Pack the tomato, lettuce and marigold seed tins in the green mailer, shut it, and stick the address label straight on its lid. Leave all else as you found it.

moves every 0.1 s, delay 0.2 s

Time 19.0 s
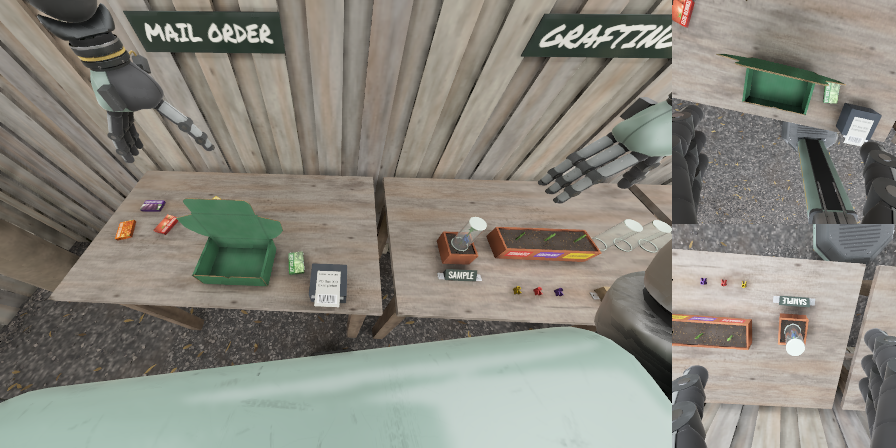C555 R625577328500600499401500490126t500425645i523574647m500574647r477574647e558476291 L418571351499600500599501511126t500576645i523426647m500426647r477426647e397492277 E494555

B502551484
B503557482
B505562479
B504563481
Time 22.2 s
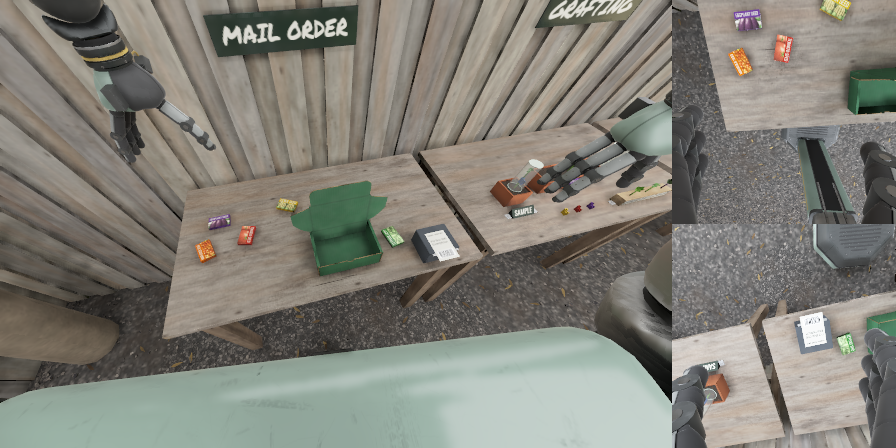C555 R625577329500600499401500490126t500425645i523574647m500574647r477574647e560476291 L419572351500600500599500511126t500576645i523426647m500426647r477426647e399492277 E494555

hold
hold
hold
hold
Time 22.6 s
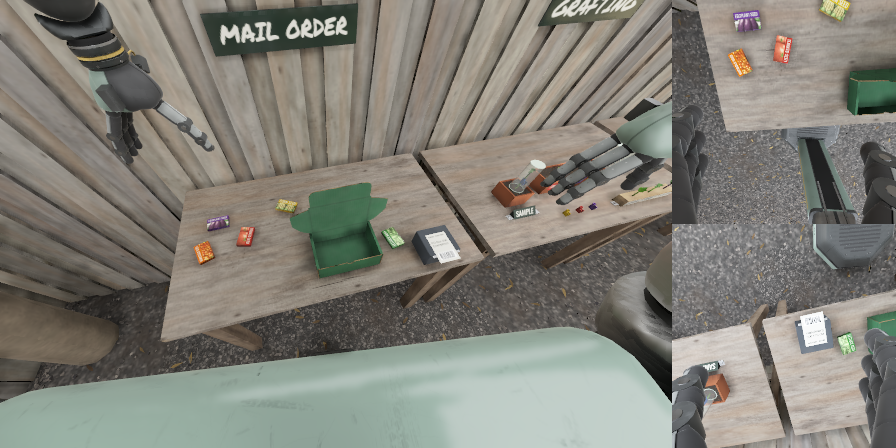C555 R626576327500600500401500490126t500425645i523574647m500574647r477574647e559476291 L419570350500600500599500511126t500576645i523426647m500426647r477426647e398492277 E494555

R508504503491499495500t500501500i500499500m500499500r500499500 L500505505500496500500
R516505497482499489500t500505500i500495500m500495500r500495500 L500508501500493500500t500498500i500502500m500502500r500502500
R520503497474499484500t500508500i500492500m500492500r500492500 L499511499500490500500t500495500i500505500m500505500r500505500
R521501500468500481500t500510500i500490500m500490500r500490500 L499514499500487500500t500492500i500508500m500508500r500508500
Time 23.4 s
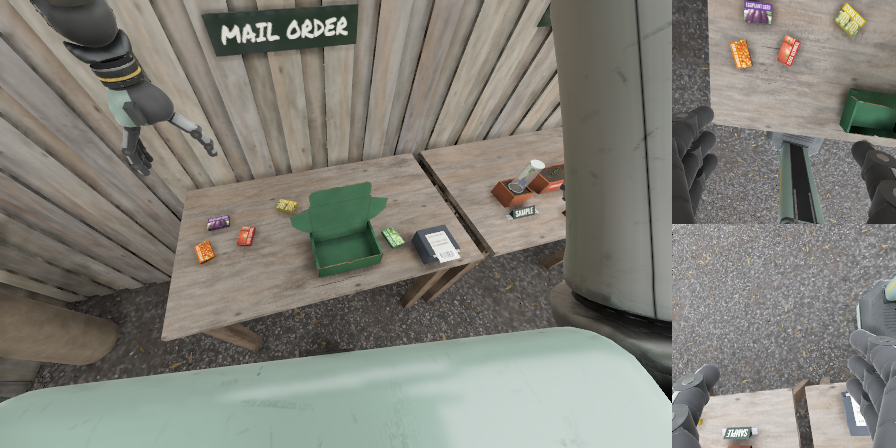C555 R637578327528583452404523482109t500435646i523562647m500562647r477562647e550497313 L419578352500600500595501532116t500568645i523434647m500434647r477434647e396497280 E494555

R509489505465498477500t500506500i500496500m500496500r500496500 L498525503500478500500t500494500i500511500m500511500r500511500
R507486503466497478500t500507499i500496500m500496500r500496500 L499525502500478500500t500494500i500504500m500504500r500504500
R505484504466497479500t500508499i500497500m500497500r500497500 L500525503500478500500t500493500i500504500m500504500r500504500
R503483506467497480500t500500501i500497500m500497500r500497500 L499525504500478500500t500492499i500503500m500503500r500503500
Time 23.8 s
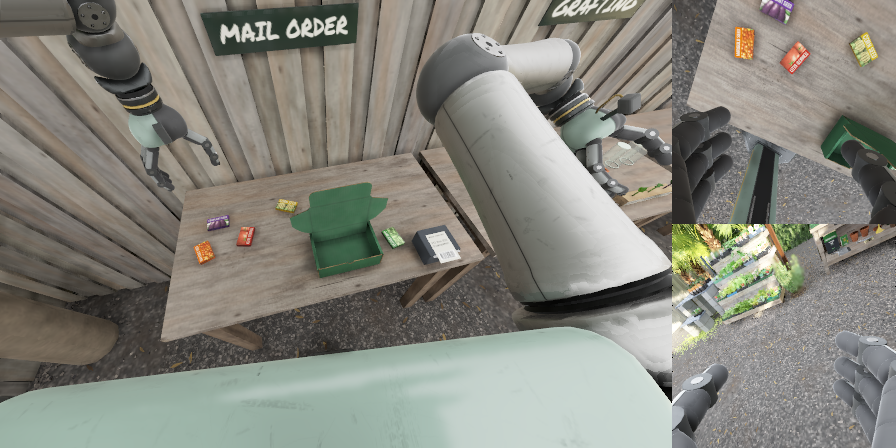C555 R643572331553524419419541459090t500443645i523551646m500551646r477551646e542532326 L418591354500600500577501564091t500558646i523449647m500449647r477449647e393503282 E494555

R501483509467497479500t500509501i500492500m500492500r500492500 L499526504500477500500t500500499i500502500m500502500r500502500
R497484511467497478500t500501500i500499500m500499500r500499500 L499526504501478500500t500491500i500507500m500507500r500507500
R492485513468497478500t500504499 L499526504501478500500t500500499i500501500m500501500r500501500
R488486515469497477500 L499525504500478500500t500496500e503515512
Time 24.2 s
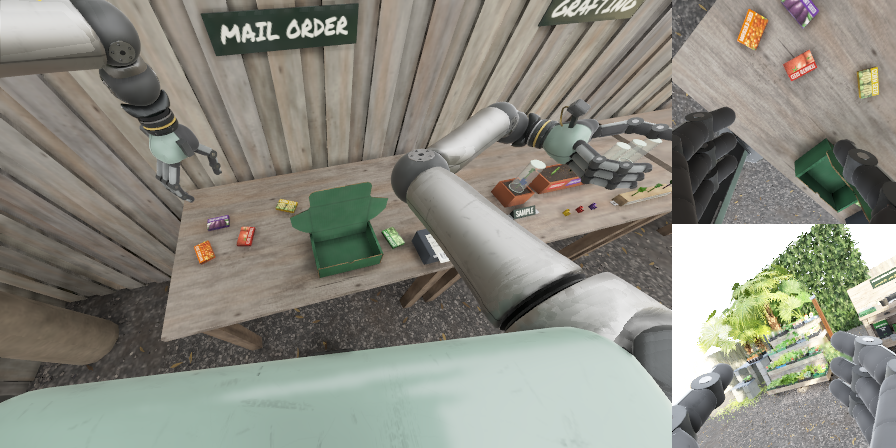C555 R643564335555466424434538435079t500449646i523545646m500545646r477545646e542570325 L417603356500600499551501586084t500553645i523452647m500452647r477452647e392511287 E494555

R483489517471497475500i500501500m500501500r500501500 L499525504500478500500t500494500i500502500m500502500r500502500
R478493520471496473500t500501500 L499526504500477500500t500498500i500499500m500499500r500499500
R474496522473494473500 L499526504500478500500
R469500524474492472500 L499526505501478501500
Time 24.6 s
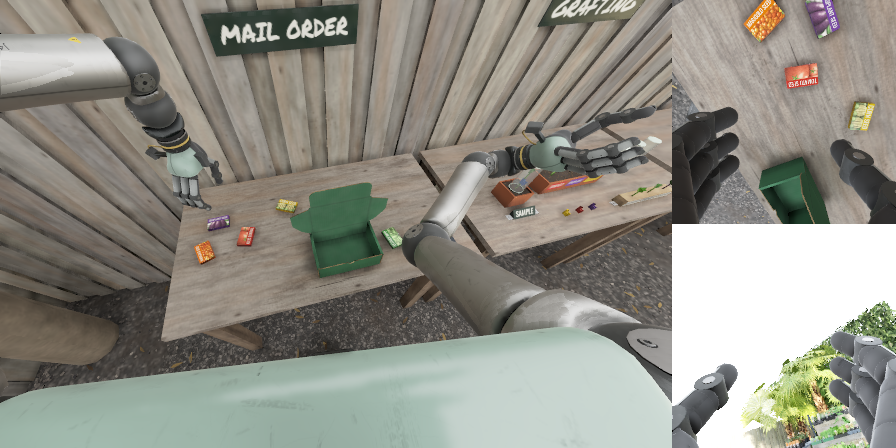C555 R636558344537420452450526418078t500451645i523547646m500547646r477547646e552605310 L417615359500600499519501598076t500548645i523454647m500454647r477454647e391518291 E494555

R464504525476490471500 L499526505501478501500t500501500
R459509525477488471500 L498526505500478500500
R455513526477487471500 L498526504500478500500
R452517526477486471500 L498526504501478500500
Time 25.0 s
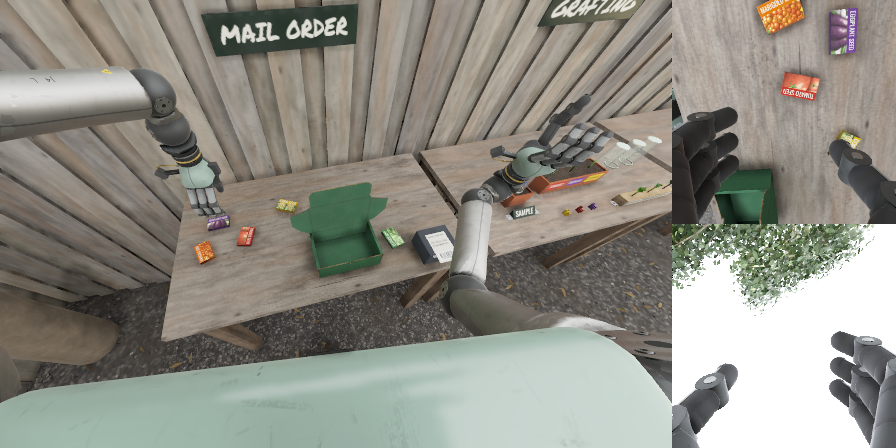C555 R620560356502401490469509405078t500451645i523547646m500547646r477547646e574624288 L416627362499600499485501599077t500548645i523453647m500453647r477453647e391527295 E494555

R450521524478485472500 L499525505501478500500
R447525522478484472500 L498526505500477500500
R448529519479486472500 L498526505500478500500
R450532516480487472500 L498526505501478500500
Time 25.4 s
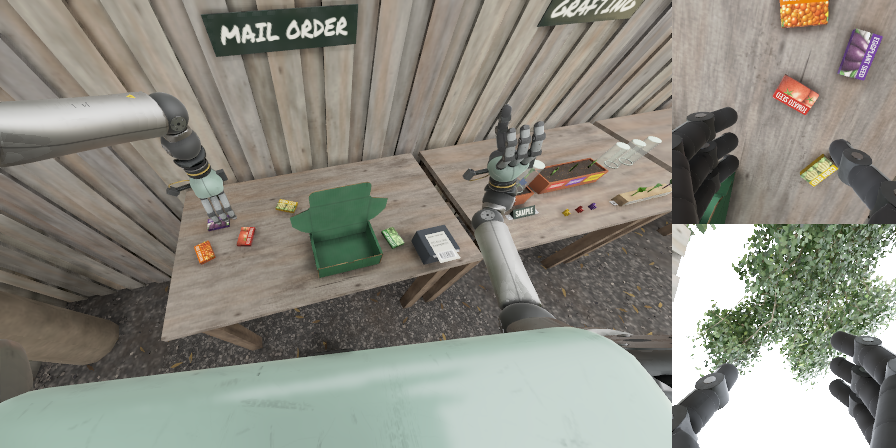C555 R597570369460410518491484402078t500451645i523547646m500547646r477547646e601622273 L415639364500600499452501588077t500548645i523453647m500453647r477453647e392536299 E494555

R454537512481489472500 L498526504501478500500
R458540508482491471500 L498526504501478500500e510519507
R467542505483494470500 L497525505500478500500
R474545503484496469500 L497526505500478500500
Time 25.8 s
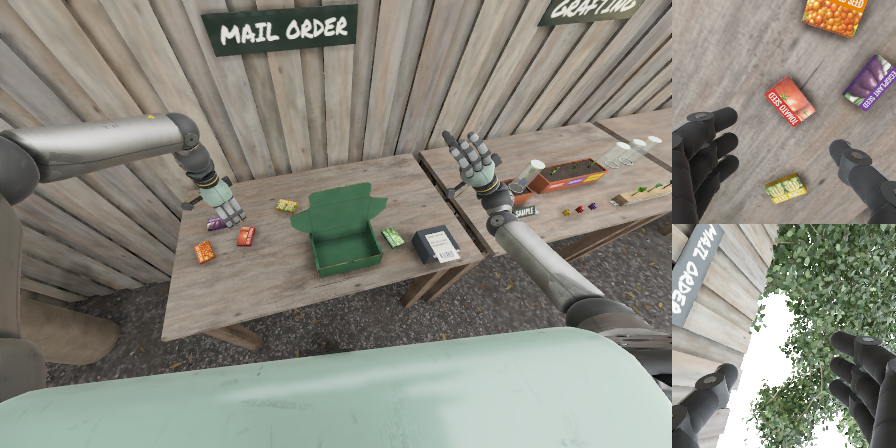C555 R576588375425441530497458409078t500451645i523547646m500547646r477547646e623607270 L414652366500600499426500567077t500548645i523453647m500453647r477453647e394545301 E494555

R483548500486498470500 L498526504501479500500
R489549499488499470500 L498525505501478500500
R494550497489500469500 L498524504501479500500
R497552495489500469500 L498523504501481500500
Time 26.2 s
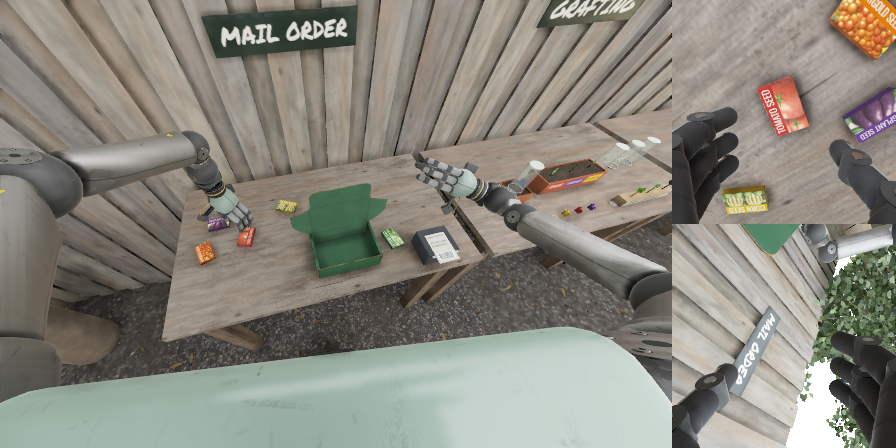C555 R566612376407486534480443420078t500451645i523547646m500547646r477547646e635586274 L413664369500600499408500538077t500548645i523453647m500453647r477453647e398555304 E494555

R498554494489499469500 L498520503500483500500
R497554494489498469500 L498516503500486500500
R495554495488497468500 L498512502501489500500
R493555495486497466500 L498510501501491500500
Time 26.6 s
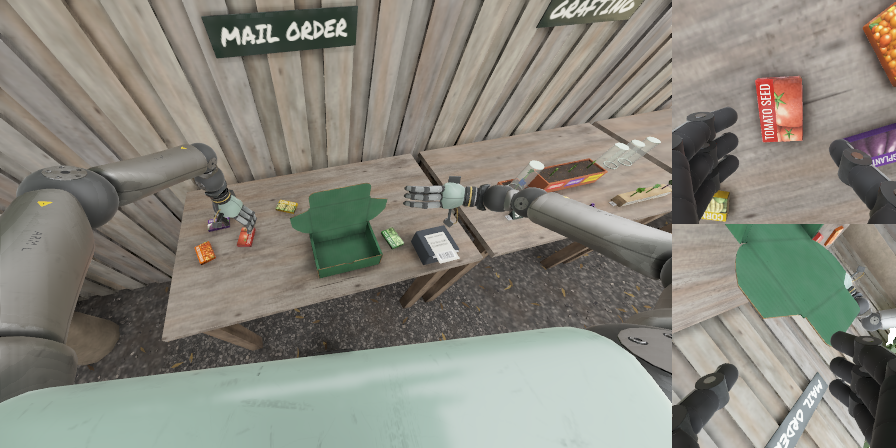C555 R565637374411533531455446429078t500451645i523547646m500547646r477547646e638574279 L413674371500600499401500511077t500548645i523453647m500453647r477453647e404564306 E494555

R492551497484498464500 L499505500
R493547498483500462500 L500501499500499500500
R494538500484503463500 L499499498
R493529501487506465500
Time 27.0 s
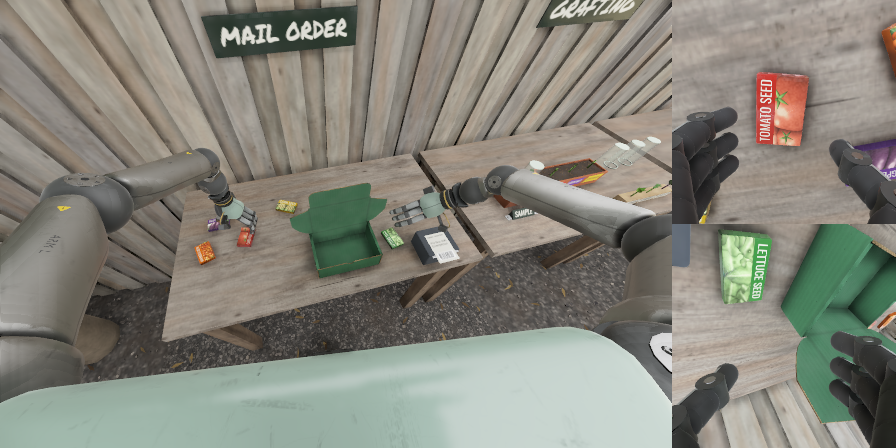C555 R564662372439578516433461437078t500451645i523547646m500547646r477547646e630573292 L413678372500600499400500500077t500548645i523453647m500453647r477453647e406568307 E494555

R491521500490509469500
R489515498492510475500
R489510496495509482500
R490508495497508487500
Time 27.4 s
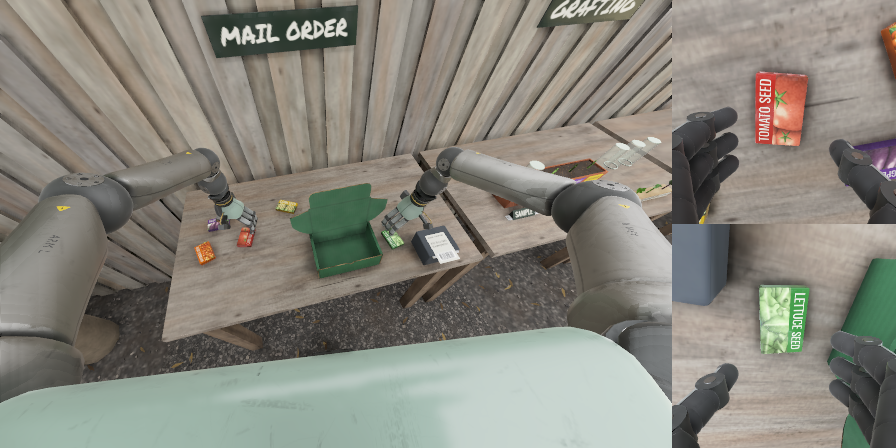C555 R563675372484599503415488449078t500451645i523547646m500547646r477547646e613574310 L413678371500600499400500500077t500548645i523453647m500453647r477453647e407568306 E494555

R494504496498505493500
R497501497
hold
R500499498500500500500
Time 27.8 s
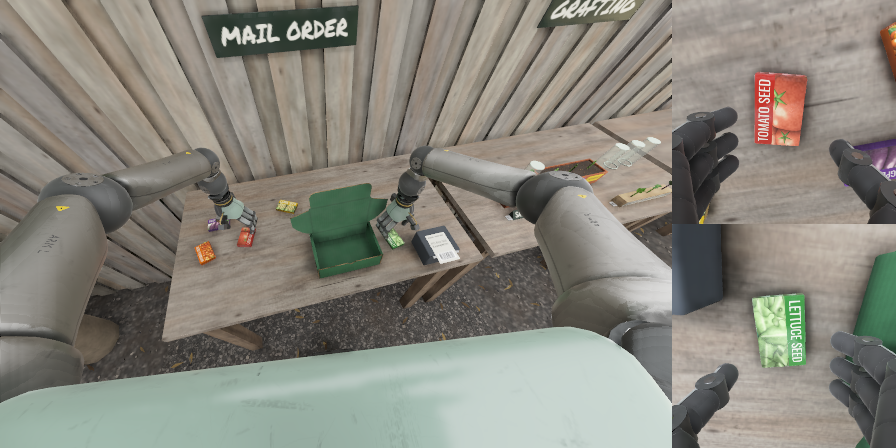C555 R560677371500600500410500457078t500451645i523547646m500547646r477547646e601575317 L413678371500600499400500500077t500548645i523453647m500453647r477453647e407568306 E494555

hold
hold
R499499498 L500499497
R499499497 L500498496
hold
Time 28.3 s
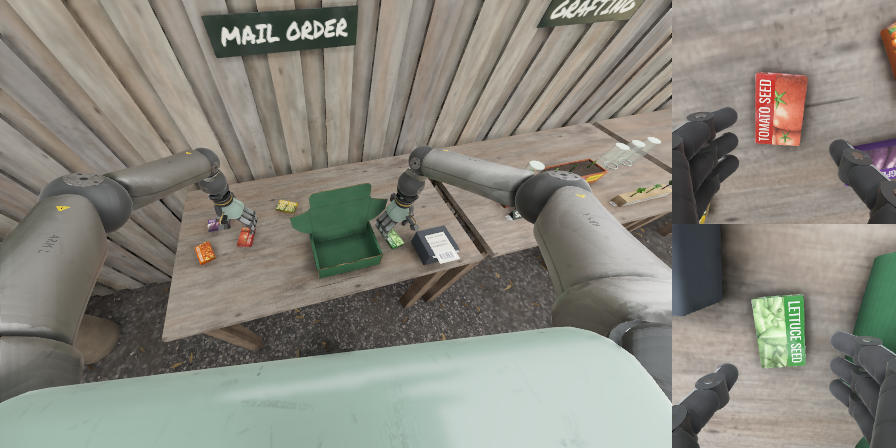C555 R560677371500600500410500457078t500451645i523547646m500547646r477547646e600575318 L413678372500600499400500500077t500548645i523453647m500453647r477453647e407568306 E494555

hold
hold
L502504497t500497500i500503500m500503500r500503500
L503509496i500501500m500501500r500501500
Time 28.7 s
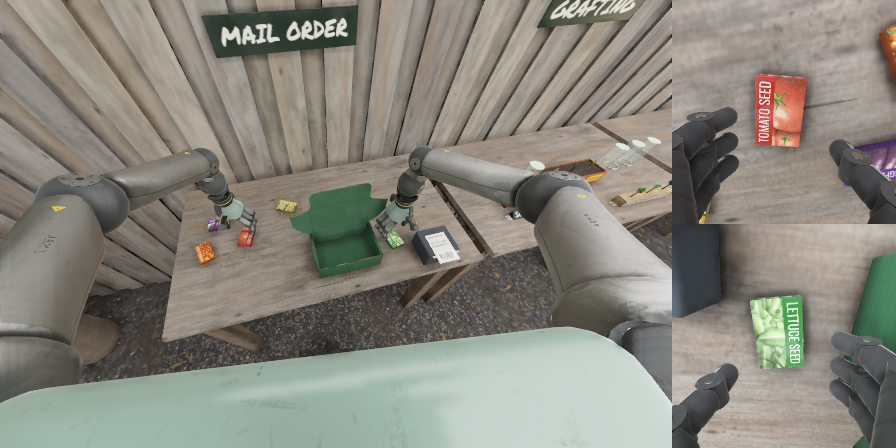C555 R560677370500600500410500457078t500451645i523547646m500547646r477547646e600575317 L413677371500600499400500500077t500548645i523453647m500453647r477453647e406567306 E494555

L504514495t500492500i500504500m500504500r500504500
L505517495t500498500i500502500m500502500r500502500
L504518495i500501500m500501500r500501500
L502515496t500495500i500504500m500504500r500504500
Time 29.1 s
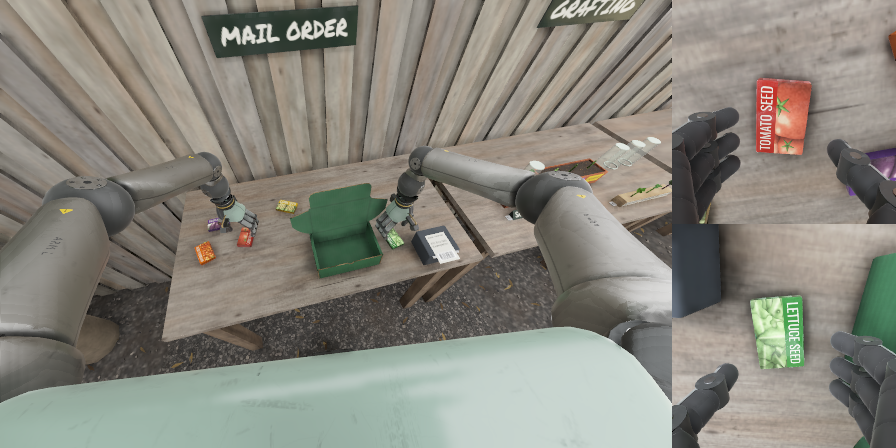C555 R560677370500600500410500457078t500451645i523547646m500547646r477547646e600575317 L414681370500600499400500500073t500546645i523455647m500455647r477455647e407570306 E494555

L502514497t500500499i500500499m500500499r500500499
L500511498t500495500i500502500m500502500r500502500
L500507498t500502500
L500503498t500499500i500502500m500502500r500502500
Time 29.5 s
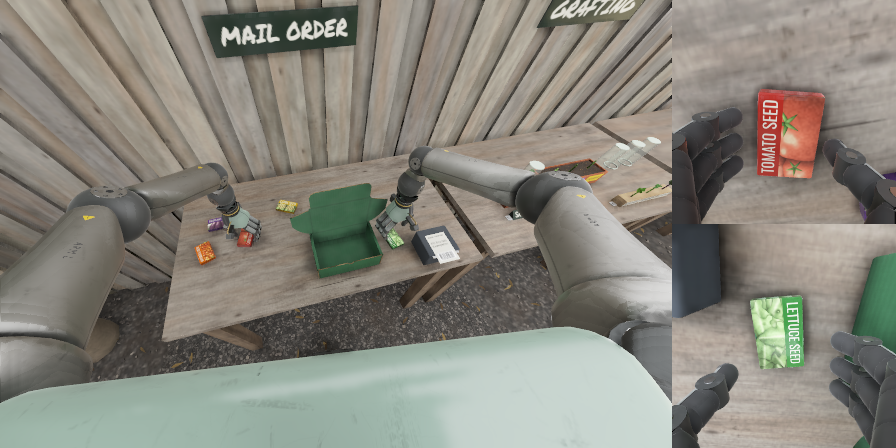C555 R560677370500600500410500457078t500451645i523547646m500547646r477547646e600575317 L415689369500600499400500500067t500542645i523458647m500458647r477458647e411575306 E494555

L500501499t500496500i500505500m500505500r500505500
L500500498t500492500i500508500m500508500r500508500
L500500498t500495500i500511500m500511500r500511500
L499500498t500495500i500505500m500505500r500505500
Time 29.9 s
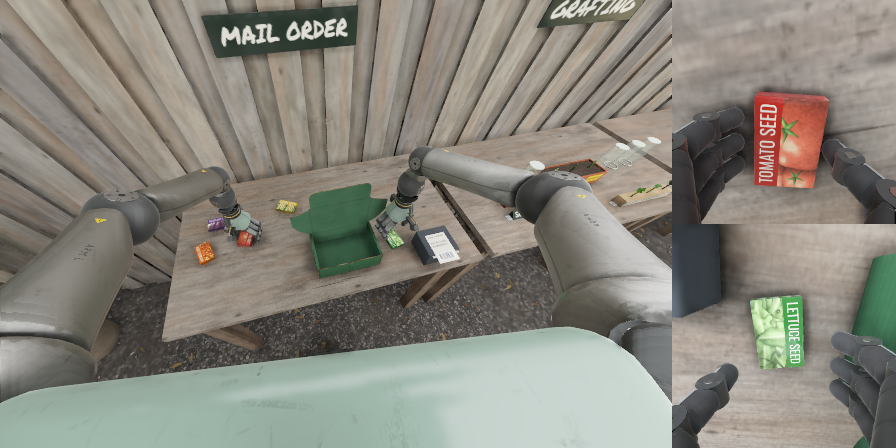C555 R560677370500600500410500457078t500451645i523547646m500547646r477547646e600575317 L415692369500600499400500500064t500541645i523459647m500459647r477459647e413577306 E494555

Lt500495500i500505500m500505500r500505500
Lt500496500i500501500m500501500r500501500
L499499497t500490498i500504499m500504499r500504499
L499495497t500485497i500508499m500508499r500508499
L500489497t500483496i500509498m500509498r500509498
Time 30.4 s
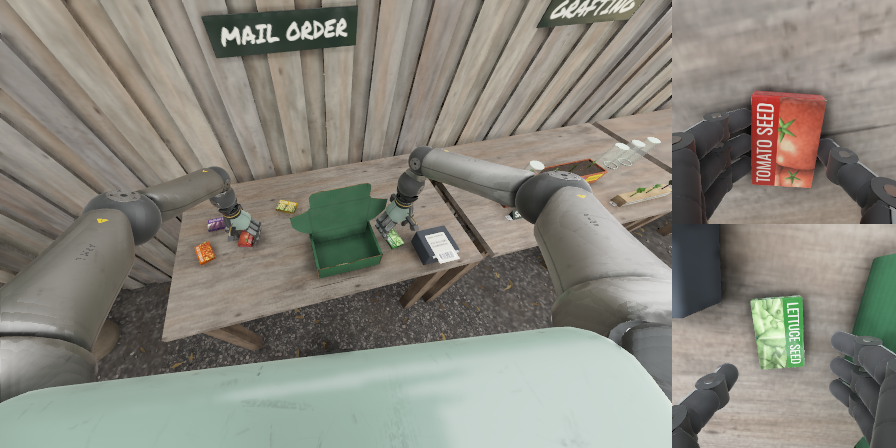C555 R560677370500600500410500457078t500451645i523547646m500547646r477547646e600576318 L415692369501600499400501500052t500536645i523466647m500466647r477466647e413577307 E494555

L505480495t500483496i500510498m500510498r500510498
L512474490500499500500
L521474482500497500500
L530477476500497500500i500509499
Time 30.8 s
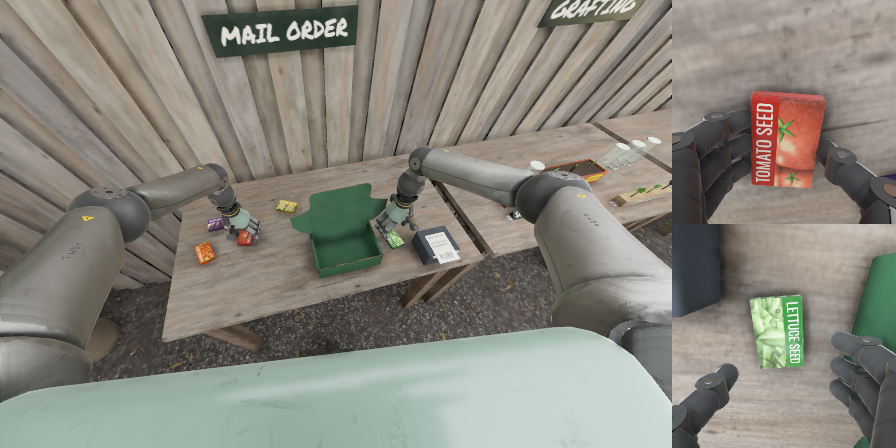C555 R560677370500600499410500457078t500451645i523547646m500547646r477547646e601575317 L416687369500600499400500500050t500535645i523467646m500467646r477467646e409574305 E494555

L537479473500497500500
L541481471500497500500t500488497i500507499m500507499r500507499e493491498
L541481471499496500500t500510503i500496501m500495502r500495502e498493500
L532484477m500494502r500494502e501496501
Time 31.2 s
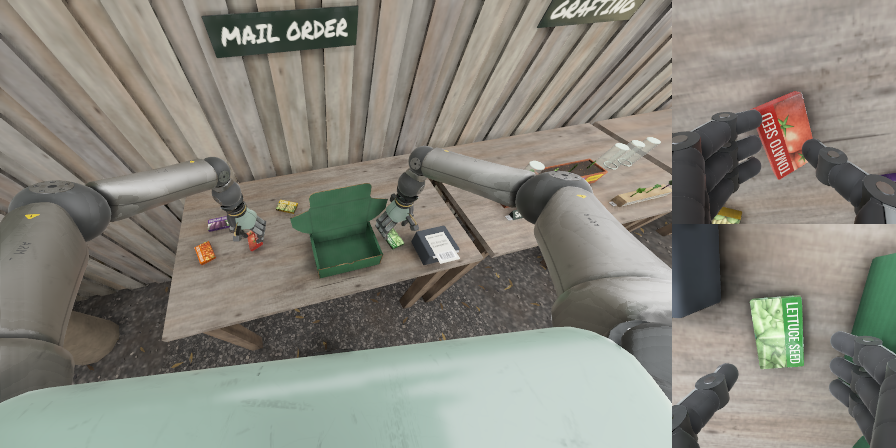C555 R560677370500600500410500457078t500451645i523547646m500547646r477547646e601575318 L428677360500600500400500496030t500522642i523474645m500475645r477475645e399568302 E494555

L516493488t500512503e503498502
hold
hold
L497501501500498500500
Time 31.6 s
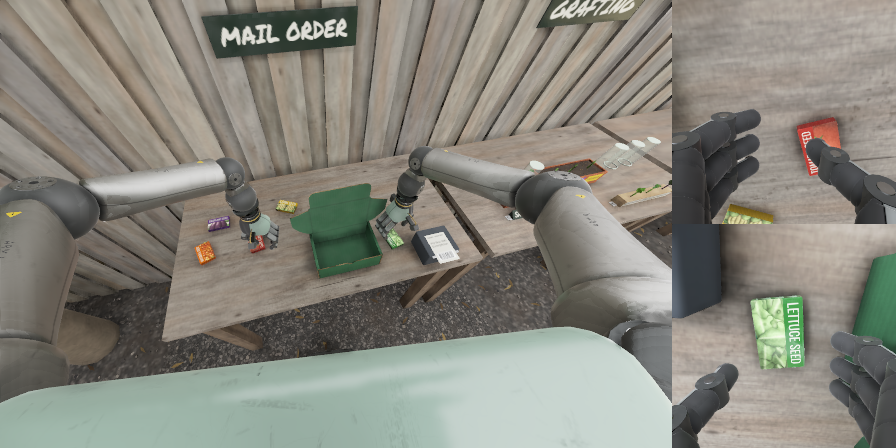C555 R560678370500600500410500457078t500451645i523547646m500547646r477547646e600576318 L441671352499600500400499493041t500529645i523471646m500471647r477471647e397565302 E494555

L495503503500496500500t500504500i500496500m500496500r500496500
L491507506500495500500t500508500i500492500m500493500r500493500
L487509509501493500500t500511500i500489500m500490500r500490500
L484511511501491500500t500512500i500488500m500488500r500488500
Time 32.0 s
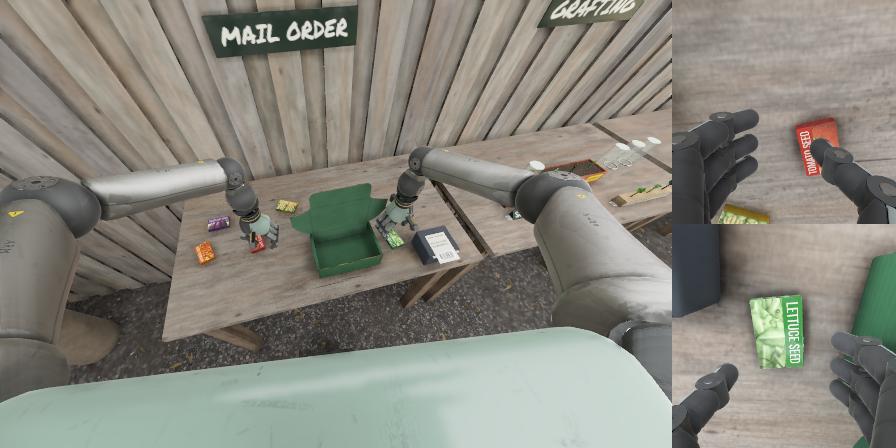C555 R560678370500600500410500457078t500451645i523547646m500547646r477547646e600575317 L440672352499600499400499491043t500531645i523471646m500470647r477470647e398565302 E494555

L484512512500490499500
L485512513500490499500m500495500
L484511512501490500500
L485511512501491500500
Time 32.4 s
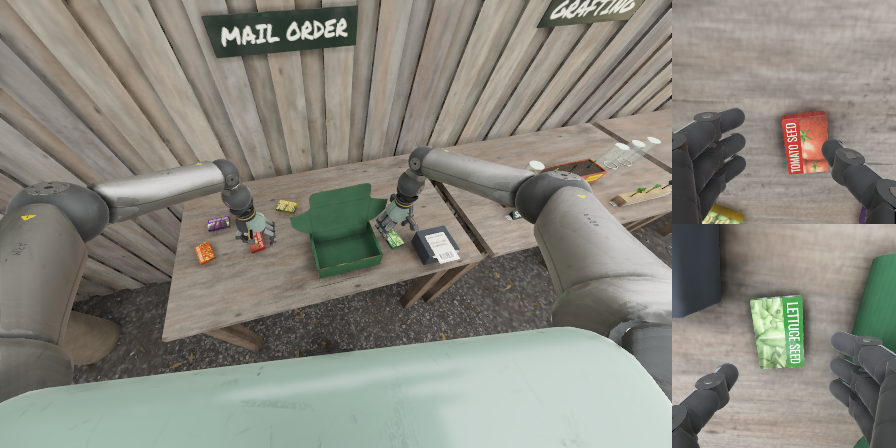C555 R560677370500600500410500457078t500451645i523547646m500547646r477547646e600575318 L435676357500600500402500479065t500542645i523459646m500459647r477460647e399569302 E494555

L487512510501492500500
L491513507501494500500
L494513504501496500500
L497513501
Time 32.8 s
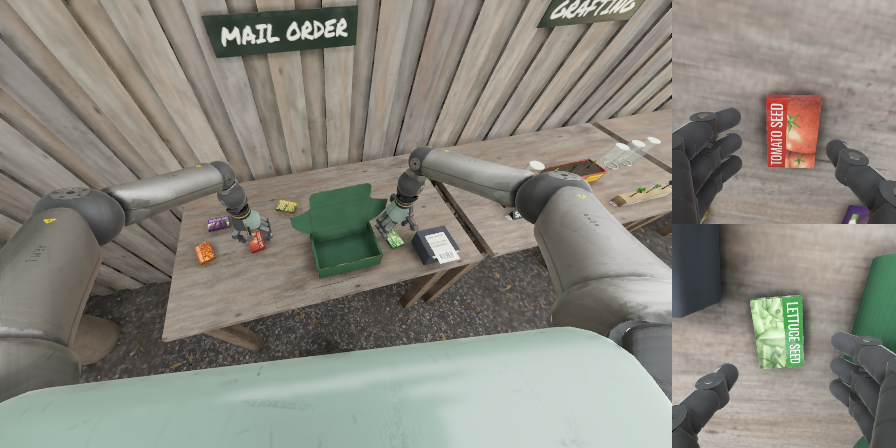C555 R560677370500600500410500457078t500451645i523547646m500547646r477547646e600575317 L427683363500600500407500464071t500545645i523456646m500457647r477456647e403572303 E494555

L499513499
L500508499
L500505499t500498500i500502500m500502500r500502500
L500502499t500494500i500505500m500505500r500505500
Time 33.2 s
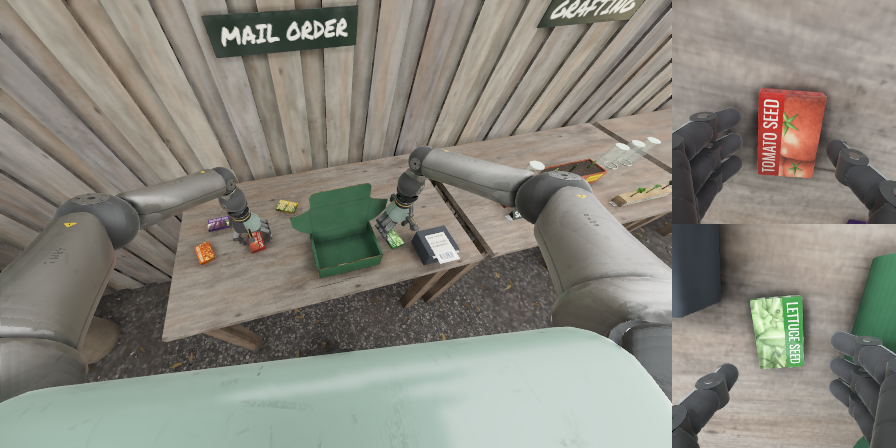C555 R560677370500600500410500457078t500451645i523547646m500547646r477547646e600575317 L426688364501600500408501460071t500545645i523456646m500457647r477456647e406576303 E494555

L500501498t500491500i500509500m500509500r500509500
Lt500489500i500511500m500511500r500511500
Lt500488500i500512500m500512500r500512500
Lt500498500i500501500m500501500r500501500
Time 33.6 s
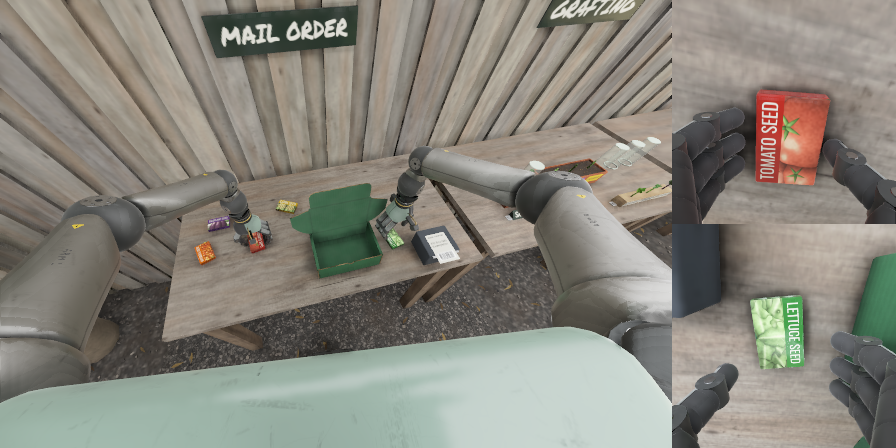C555 R560677370500600500410500457078t500451645i523547646m500547646r477547646e600575317 L426691364500600500408501460063t500541645i523460646m500461647r477460647e407578303 E494555

Lt500493499i500502500m500503499r500502499
Lt500485497i500505499m500506499r500505499
Lt500481495i500509498m500510498r500509498
hold
L500494498t500481495i500511498m500512498r500511498
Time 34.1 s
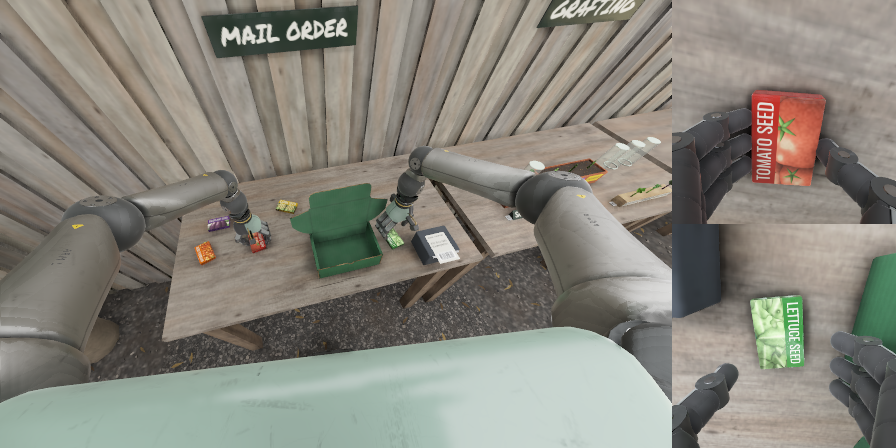C555 R560677370500600500410500457078t500451645i523547646m500547646r477547646e600575317 L426691364500600500408501460052t500536645i523466647m500466647r477466647e407578303 E494555

L501487497
L503478494t500482496
L507471488
L515468478499501500500e483482495
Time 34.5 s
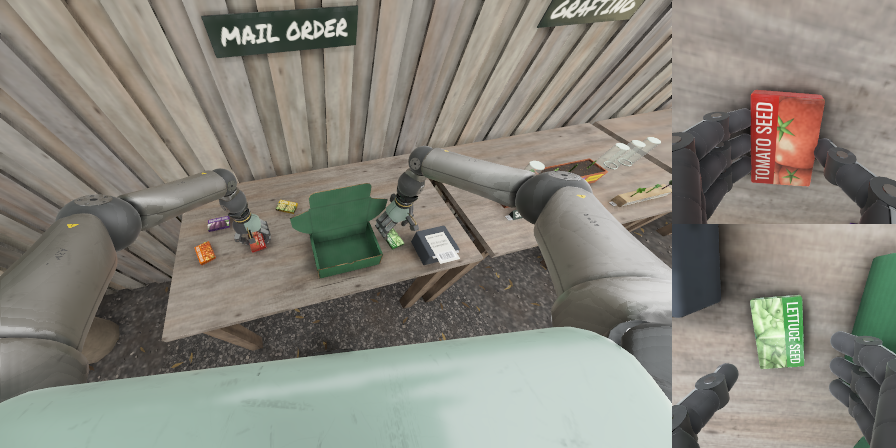C555 R560678370500600500410500457078t500451645i523547646m500547646r477547646e600575317 L426689364500600500408501460050t500534644i523466646m500467647r477467646e405576303 E494555

L523470470499502500500e485483496
L531473468500502500500
L537478469499502500500
L543483472499502500500
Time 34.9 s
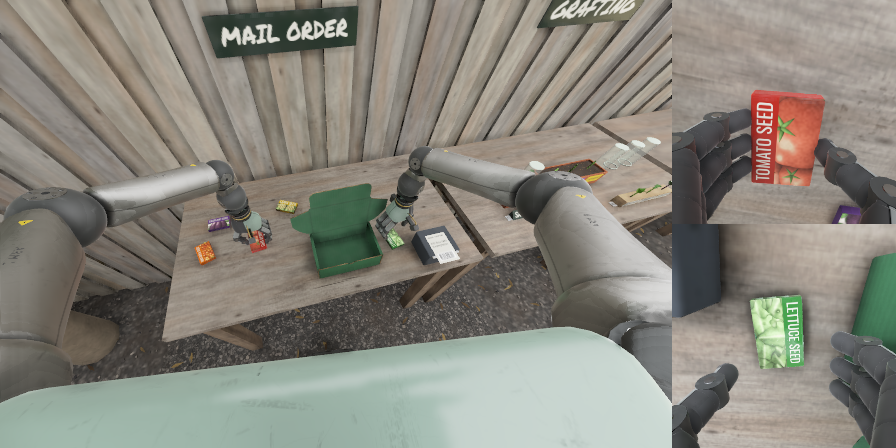C555 R560678370500600500410500457078t500451645i523547646m500547646r477547646e601576317 L432676356500600500408500462050t500534645i523467646m500467647r477467646e397569300 E494555

L547488475499502500500
L550489476499503500500e522501514
L550490479500503500500e527492518
L549492486500502500500e533491520
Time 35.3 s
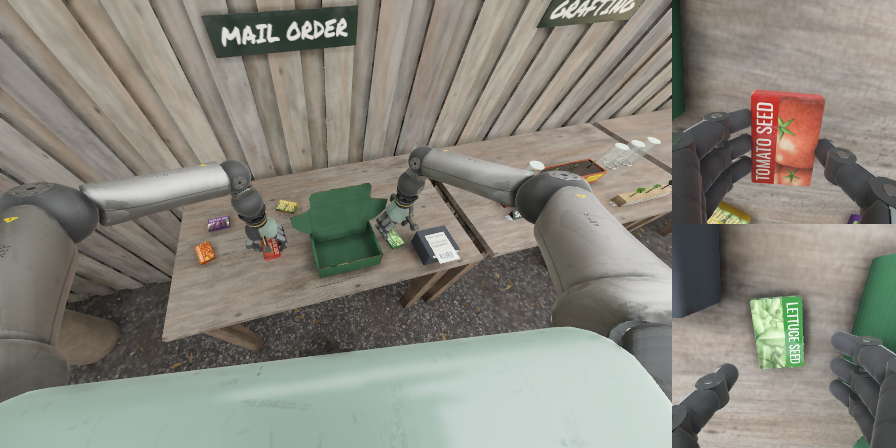C555 R560677370500600500410500457078t500451645i523547646m500547646r477547646e600575318 L448669346500600500407500464050t500534645i523467646m500467647r477467646e397567301 E494555

L549494495500502500500e540491521
L551497504499502500500e548491521
L551498512500502500500e552497518
L552499516500503500500e555501514
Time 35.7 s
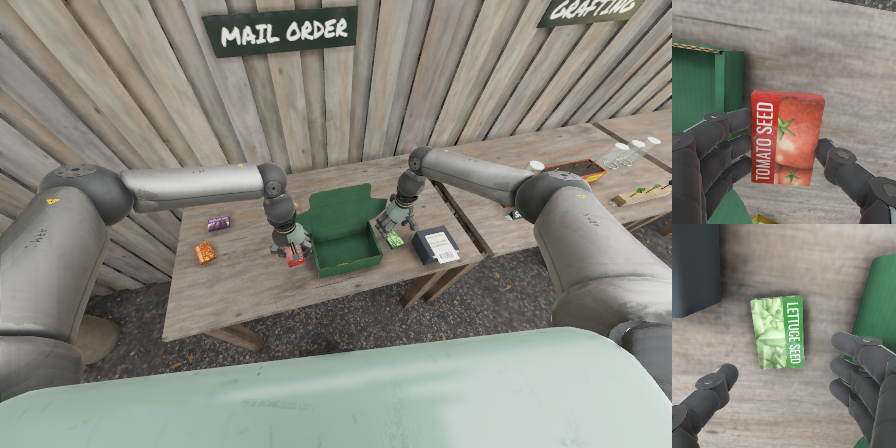C555 R560677370500600500410500457078t500451645i523547646m500547646r477547646e600576318 L472665339500600500405500468050t500534645i523467646m500467647r477467646e411564309 E494555

L552501516500503499500e556504510
L548504518501502499500e556507506
L545510519501502500500e559509501
L535519516501502500500
